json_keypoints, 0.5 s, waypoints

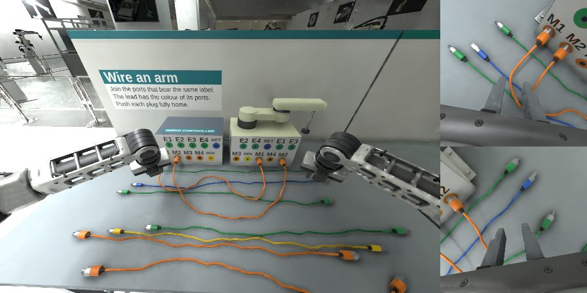R 502 -314 102, 38 -23 -90, -52 -86 0, 27. L 501 262 102, 40 24 -89, 52 -85 0, 27. Base. Head 3 36. Camera 127 4 499, 81 4 -59, 5 -100 0
{"right": {"points": [456.1, -286.8, 209.6, 513.7, -294.4, 102.0, 489.6, -334.3, 102.1]}, "left": {"points": [453.5, 233.0, 208.6, 513.3, 242.0, 102.3, 488.6, 282.2, 102.3]}, "base": [0.0, 0.0, 0.000], "head": [0.048, 0.631]}

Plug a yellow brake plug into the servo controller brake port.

{"right": {"points": [373.5, -339.3, 195.0, 416.8, -378.4, 87.6, 374.5, -398.0, 87.8]}, "left": {"points": [376.6, 256.4, 192.5, 420.7, 296.4, 85.7, 377.9, 316.2, 85.8]}}
